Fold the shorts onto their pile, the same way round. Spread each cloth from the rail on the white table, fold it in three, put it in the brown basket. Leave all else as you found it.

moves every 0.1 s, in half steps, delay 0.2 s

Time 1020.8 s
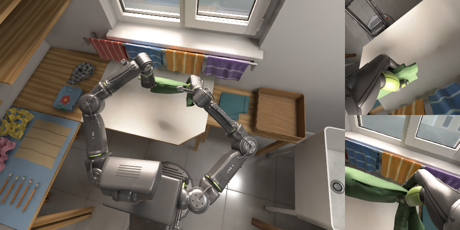C567 R501700374463589528523480595000t513536626i519550625m505552626r488546620l472553609e564697291 L447701391507573568518432571000t516463625i521446626m505450627r488453622l472451609e395661330

hold
R496496498
L498498496
hold
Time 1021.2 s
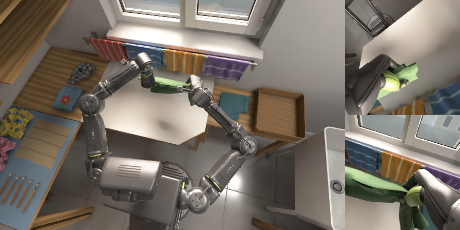C567 R501700375463589528523480595000t513536626i519550625m505552626r488546620l472553609e564697292 L447701391507573568518432571000t516463625i521446626m505450627r488453622l472451609e395661330

hold
hold
hold
hold
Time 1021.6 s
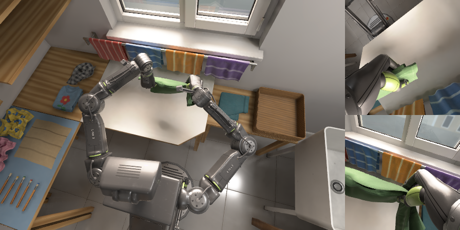C567 R501700375463589528523480595000t513536626i519550625m505552626r488546620l472553609e564697292 L447701391507573568518432571000t516463625i521446626m505450627r488453622l472451609e395661330

hold
hold
hold
hold
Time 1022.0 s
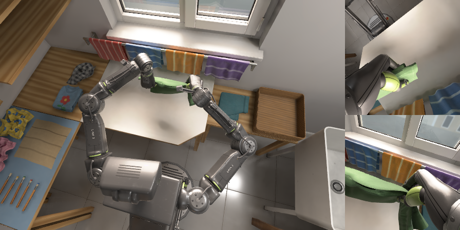C567 R501700375463589528523480595000t513536626i519550625m505552626r488546620l472553609e564697292 L447701391507573568518432571000t516463625i521446626m505450627r488453622l472451609e395661330

hold
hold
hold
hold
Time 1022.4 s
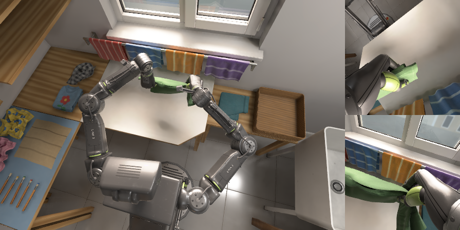C567 R501700375463589528523480595000t513536626i519550625m505552626r488546620l472553609e564697292 L447701391507573568518432571000t516463625i521446626m505450627r488453622l472451609e395661330

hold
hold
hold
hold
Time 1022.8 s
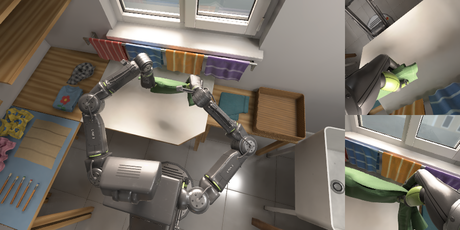C567 R501700375463589528523480595000t513536626i519550625m505552626r488546620l472553609e564697292 L447701391507573568518432571000t516463625i521446626m505450627r488453622l472451609e395661330

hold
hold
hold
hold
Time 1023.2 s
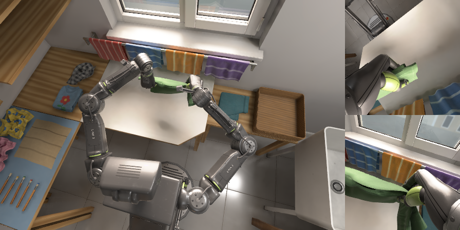C567 R501700375463589528523480595000t513536626i519550625m505552626r488546620l472553609e564697292 L447701391507573568518432571000t516463625i521446626m505450627r488453622l472451609e395661330

R502498498498496500500 L500500498
R502500498498492498500 L502500498
R504500500500486498500 L504502498
R504502500500482496500 L504502498
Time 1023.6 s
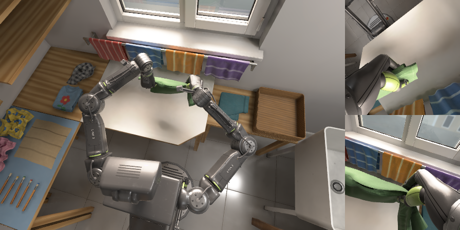C567 R501700375463589526521480596000t513536626i519550625m505552626r488546620l472553609e564697292 L447701391507573568518432571000t516463625i521446626m505450627r488453622l472451609e395661330

R506502501498480496500 L504502498
R506502501498478496500 L504502498
R506502501497476494500 L506504499
R508502501497476494500 L506504499
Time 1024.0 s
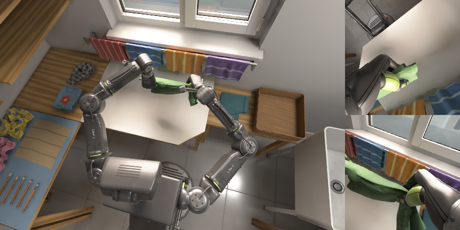C567 R502701375462590520507481598000t513536626i519550625m505552626r488546620l472553609e564698291 L448702391507573568518432571000t516463625i521446626m505450627r488453622l472451609e396661330

R506502499497476494500e498498502 L504504498
R504504500497476494500 L504504498
R504502502498476496500 L504504498
R506504501498476496500 L504504500
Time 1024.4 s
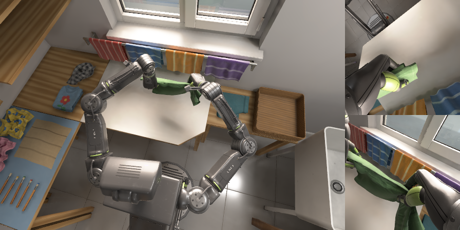C567 R504703375463592512490483598000t513536626i519550626m505552626r488546620l472553609e564698291 L450703391507573568518432571000t516463625i521446626m505450627r488453622l472451609e397661331

R506502501497476494500 L506504499
R506504499497476494500 L506504497
R506502499497476494500 L504502498
R506504499497476494500 L504502498
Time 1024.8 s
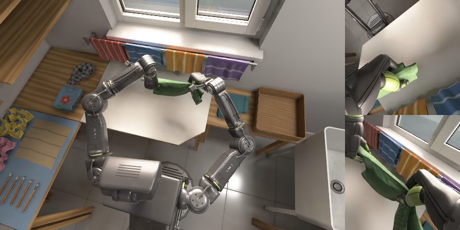C567 R505704376465594502469487594000t513536626i519551626m505552626r488546620l472553609e561698294 L451705391507573568518432571000t516463625i521446626m505450627r488453622l472451609e398662331

R504502502497476494500 L504504498
R504504502497476494500 L504504498
R504502500497476494500 L504504500
R506504499497476494500 L504504500
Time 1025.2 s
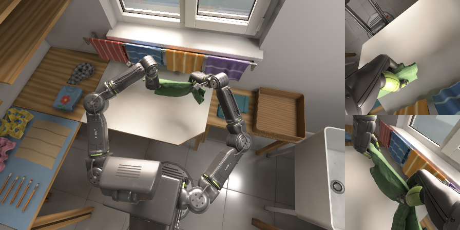C567 R506705376469595495453490588000t513536626i519551626m505552626r488546620l472553609e558697296 L452706391507573568518432571000t516463625i521446626m505450627r488453622l472451609e399663332

R506504499497476494500 L504504498
R506504499497478494500 L504502498
R504502500497478494500 L504502498
R504502498497480494500 L504502498
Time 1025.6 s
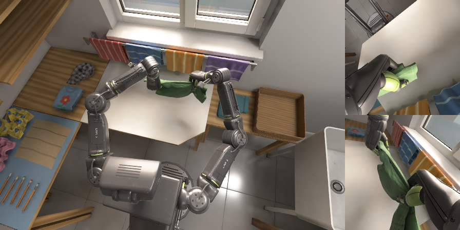C567 R508707376475596487436494576001t514536626i519551626m505552626r488546620l472553609e552695301 L454707391507573568518432571000t516463625i521446626m505450627r488453622l472451609e400663332

R502502498498484496500 L502502498
R502500498500490498500 L500500498
hold
R502498496500498498500
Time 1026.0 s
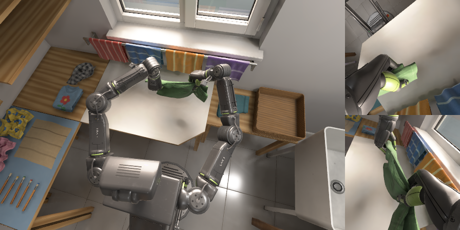C567 R509708377480596482426497567001t514536626i519551626m505552626r488546620l472553609e548692304 L455708391507573568518432571000t516463625i521446626m505450627r488453622l472451609e401664332

hold
hold
hold
hold
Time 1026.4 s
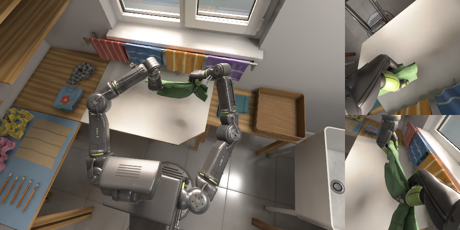C567 R509708377481596482425497566001t514536626i519551626m505552626r488546620l472553609e547692304 L455708391507573568518432571000t516463625i521446626m505450627r488453622l472451609e401664332

R504506504500502500500 L502506504
R507518511 L505516512
R510530519500504500500 L508528517
R510536521500504500500 L510534519
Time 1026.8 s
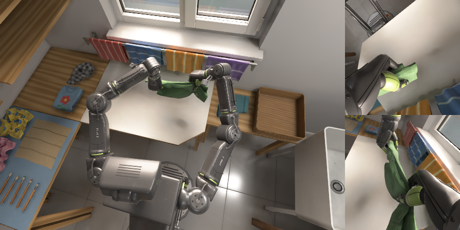C567 R510709377480596482425497566001t514536626i519551626m505552626r488546620l472553609e546693304 L456710392507573568518432571000t516463625i521446626m505450627r488453622l472451609e402665333

R510540517500504498500 L507538515
R507542511500506498500 L505542510
R500542504502506500500 L500540502
R495538494504506500500e525530488 L495538492e492514503
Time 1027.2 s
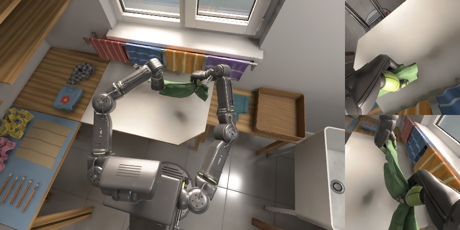C567 R512718382480596482427498569001t514536626i519551626m505552626r488546620l472553609e545696305 L458718396506573568518432571000t516463625i521446626m505450627r488453622l472451609e405671335

R490536481506506497500 L488536479e480506502
R483534471506506497500 L481532468500502498500
R477530464506506497500 L474530460
R472530458506506497500 L472532456
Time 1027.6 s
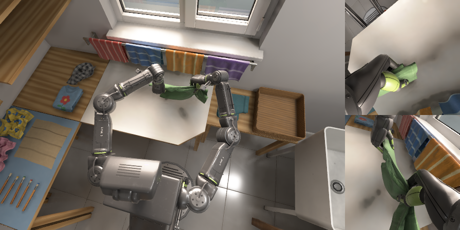C567 R511727381480597486431496572000t514536626i519551626m505552626r488546620l472553609e552704301 L456727394506573568518432571000t516463625i521446626m505450627r488453622l472451609e400672335

R472530458506508499500 L472532456
R474530460506508499500 L472532456
R477532462506508497500 L474534458502500500500e463504495
R477532464504510498500 L474534460504500500500e465502493
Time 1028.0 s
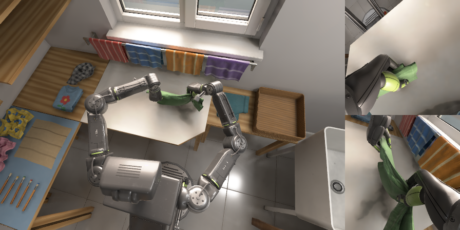C567 R505734372481598492435494575000t514536626i519551626m505552626r488546620l472553609e560711293 L451734385507572569518431571000t516463625i521446626m505450627r488453622l472451609e390674335

R475532466504512498500 L475532462504500498500e467506495
R475532468504512498500 L475530462504500498500
R475530468504512500500 L475530462504500498500
R477530466504512498500 L475532462504500498500
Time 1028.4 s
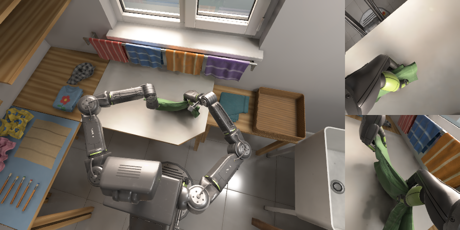C567 R500742365483598497441492580000t514536626i519551626m505552626r488546620l472553609e565716288 L445742377508570571518429568000t516463625i521446626m505450627r488453622l472451609e382674333

R475530466504510498500 L475530462504500500500
R475528466504510498500 L475530462504500500500
R475528466506512497500 L474530460504500498500
R475526466506514495500 L474526460506500497500e473504490
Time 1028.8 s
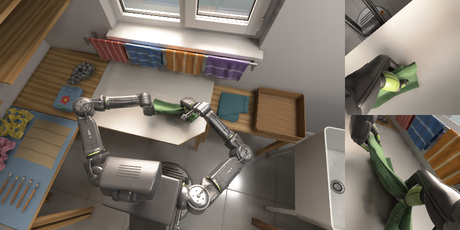C567 R495749358484599502448490585000t514536626i519551626m505552626r488546620l472553609e567720284 L440749369508568573517427566000t516463625i521446626m505450627r488453622l472451609e375677332

R475526466506516495500 L474526458508500497500
R475526466506516495500 L474524458508500497500
R475522468506514495500 L474522460506500497500
R477518472504512496500 L479518466506500499500
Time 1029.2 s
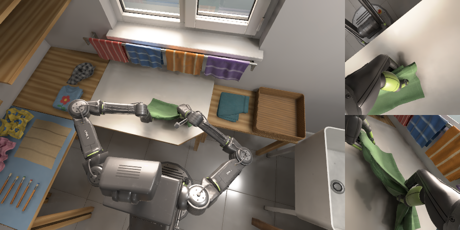C567 R489755351488599508458488590000t514536626i519551626m505552626r488546620l472553609e566725282 L434756361509563577516423562000t516463625i521446626m505451627r488453622l472451609e369679330

R484514477504510496500e490512503 L485514471504500500500
R489510485504506498500e494506503 L488508479502500500500
R493504491500504498500 L493502489502500500500
hold
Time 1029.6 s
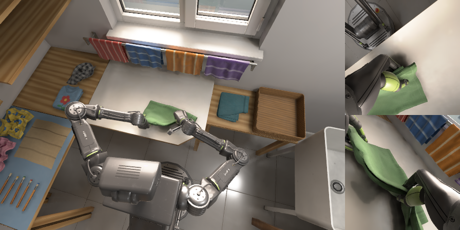C567 R485759346491599513466485593000t514536626i519551626m505552626r488546620l472553609e564728282 L430760354510560579515421559000t516463625i521446626m505451626r488453622l472451609e365681329

R502496498500500500500
R502498498 L502498500
hold
R500498498
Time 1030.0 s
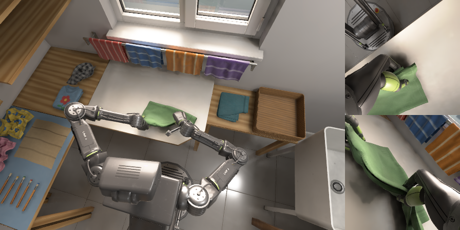C567 R485760346492599512467486593000t514536626i519551626m505552626r488546620l472553609e564728282 L429760354510560579515420558000t516463625i521446626m505451626r488453622l472451609e365681329

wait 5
Rt504527490i500485494m499493497r500501500 Lt501477491m500508496r500499500
Rt503516494i501494498m499500499r499508501l499506501 Lt500487494i500506497m500500497r499493500l498494501
Rt502498498i502510501m499512500r499514501l499512501 Lt499504498i500492499m499486500r499479502l499483501
Rt502487499i502519501m500516500r499524501l500519500 Lt499515500i500483499m500483500r500480500l500475500
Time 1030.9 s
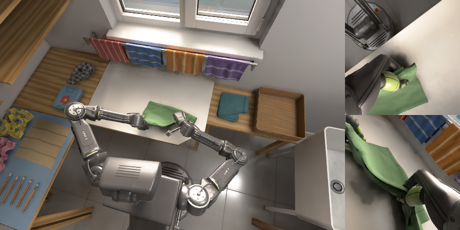C567 R485760346492599512467486593001t513536626i519551626m504552626r488548620l472554609e564728283 L429760354510560579515420558000t516462625i521446626m504450626r488452622l472450610e365681329

Rt501483499i500520499m501515499r500519501 Lt499518500i500482499m500480499l501482499
Ri500515498m500511499r501511500l501509500 Lt500514501m500488499r501491498l502492499
Rt500494500i500505499r501504500 Lt500505500i500496500l501497499
Rt500499500m500502500 L500498498m500499500
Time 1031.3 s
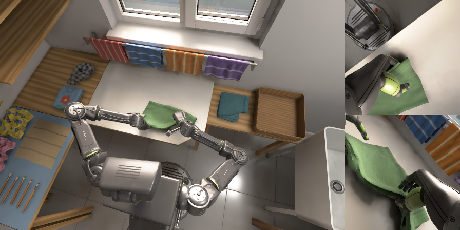C567 R485760346492599512467486593033t515522624i521571625m504570625r487571622l472573609e564728283 L429760354510560579515420558034t515478624i521428625m504429625r488431622l472427610e365681329

Rr500501500 Lt500499500
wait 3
Lm500499501
hold
R502498498
hold
hold
Lm501500500
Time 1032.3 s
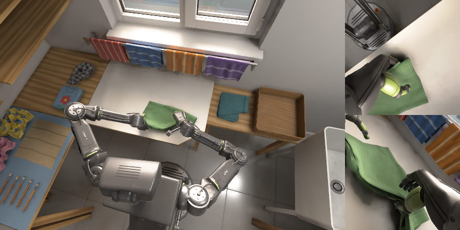C567 R485760346492599512467486593036t515521624i521572625m504572625r488572622l472574610e564728282 L429760354510560579515420558035t515478624i521428625m504428626r488427621l472425609e365681329

L500498496
R501498492498500500500 L497498488
R504498482492500503500 L492498481
R506498473488500503500 L489498471
R507498469486498503500 L487498465m499499500
R507496465484494503500 L485494463496500500500
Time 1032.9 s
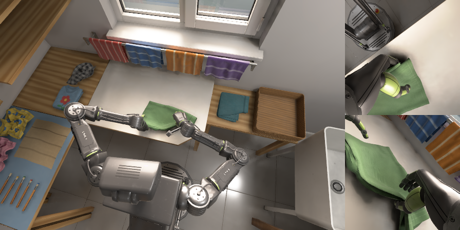C567 R486760343491599508467489594036t515521624i521572625m504572625r488572622l472574610e565728281 L428760351510560580515420558035t515478624i521428625m505428626r488427621l472425609e363681328

R507492461482490504500 L483490465490500503500
R504482459482486504500 L481480470484500503500
R505472463484480503500 L482472476480498504500e482478481
R508470473488480501500 L486470483482494502500m500501500
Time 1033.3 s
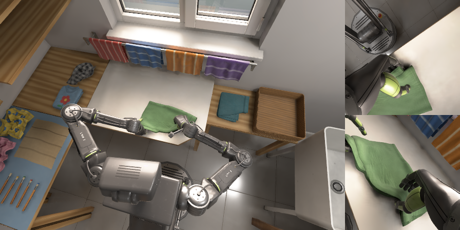C567 R487759335488599496462500592036t515521624i521572625m504572625r488572622l472574610e569725279 L425759343509564576516423562036t515478624i521428625m504428626r488427621l472425609e359680325

R509474485492482499500 L493472493484490499500
R511476493496486498500 L496474498488484495500
R512478497500488496500 L498478500491480491500
R512478495504490496500 L498480500491478489500
